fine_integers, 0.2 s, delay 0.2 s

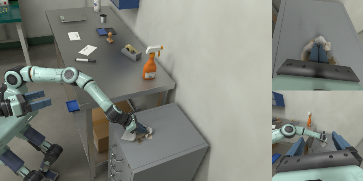R 286 -34 1063, 58 81 -7, 78 -53 32, 94. L 653 244 742, 64 38 -66, 52 -86 0, 6. Camera 818 -549 1714, -21 73 -65, 93 35 9
28632,-3409,106291,-16362,-12112,-18064,9400,65315,24360,74204,-25834,-7186,-11638,619

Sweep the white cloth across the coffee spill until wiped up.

28645,-3440,106282,-16362,-12107,-18062,9400,65544,16120,74068,-25816,-7188,-11648,498
